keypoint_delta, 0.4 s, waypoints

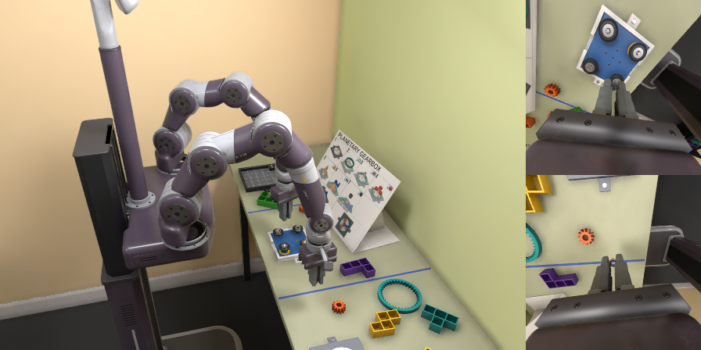R 134 920 916, 0 100 0, -94 0 -35, 12. L 59 920 1224, -1 100 1, -82 0 -57, 12. Base. Camera 1040, -1 52 85, 100 2 0

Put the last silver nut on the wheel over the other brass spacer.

R500500500489500497511500505 L495523435514499498484500495 B500500500
